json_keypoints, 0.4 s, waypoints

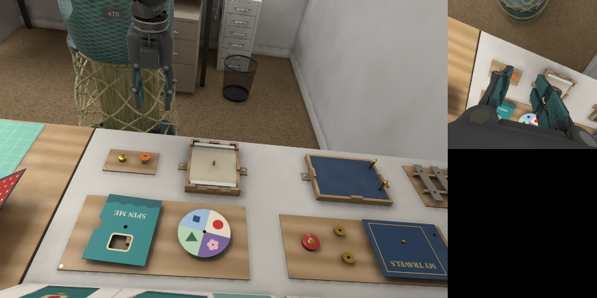R 618 95 159, 0 0 -100, 13 99 0, 45. Camera 1161 79 540, -68 25 -69, 22 97 13
{"arm": {"points": [617.8, 95.1, 279.3, 613.6, 63.1, 159.2, 622.1, 127.9, 159.4]}}

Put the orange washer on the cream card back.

{"arm": {"points": [658.6, 67.7, 187.0, 652.1, 36.6, 66.8, 665.8, 99.9, 67.2]}}
